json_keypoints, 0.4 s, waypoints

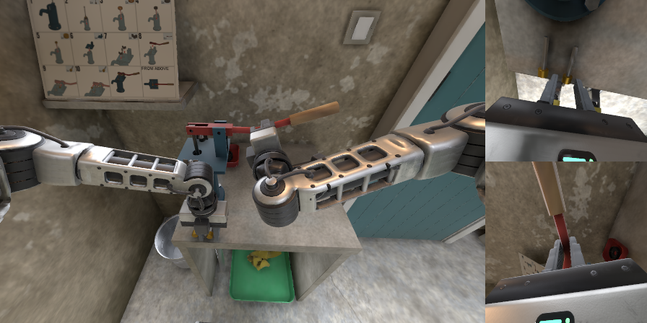R 488 -36 282, 100 1 0, 0 -35 -94, 15. L 344 109 19, -10 0 -99, 1 -100 0, 32. Base. Head 3 41. Camera 124 4 494, 75 4 -66, 5 -100 0
{"right": {"points": [368.4, -37.1, 282.4, 488.3, -29.9, 298.6, 488.4, -42.1, 265.5]}, "left": {"points": [356.2, 108.7, 138.7, 344.2, 83.1, 19.3, 343.6, 134.9, 19.5]}, "base": [0.0, 0.0, 0.000], "head": [0.049, 0.720]}

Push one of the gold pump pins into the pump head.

{"right": {"points": [368.1, -37.3, 282.7, 488.1, -32.4, 292.2, 488.1, -39.5, 273.0]}, "left": {"points": [355.0, 108.2, 136.4, 344.0, 98.5, 16.9, 343.7, 118.5, 16.9]}, "head": [0.049, 0.718]}
